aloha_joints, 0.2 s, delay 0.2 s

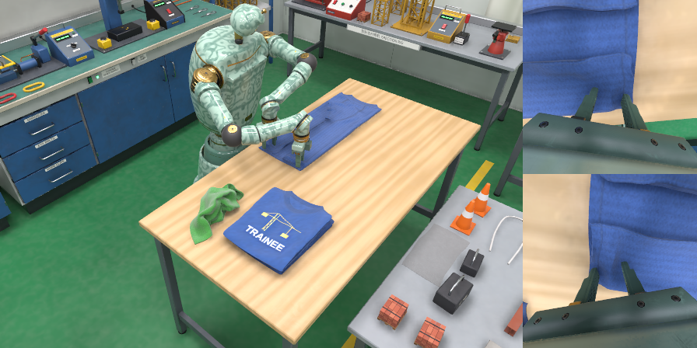R joints 82 32 -73 90 111 -117 -100, 557 -169 817, 1 -1 -100, -23 97 -1, 41. L joints 108 -15 -108 88 120 -84 99, 375 -140 817, 0 -1 -100, -44 -90 1, 42. Torso joints 222. Base. Camera 1286 -1511 2033, -44 63 -65, 82 57 -1
[1.881, -0.255, -1.878, 1.528, 2.091, -1.473, 1.728, 0.39, 1.432, 0.567, -1.267, 1.579, 1.935, -2.048, -1.742, 0.37, 0.222, 0.000, 0.000, 0.000]

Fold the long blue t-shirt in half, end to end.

[1.879, -0.244, -1.884, 1.532, 2.091, -1.475, 1.721, 0.26, 1.429, 0.556, -1.272, 1.576, 1.931, -2.045, -1.734, 0.26, 0.222, 0.000, 0.000, 0.000]
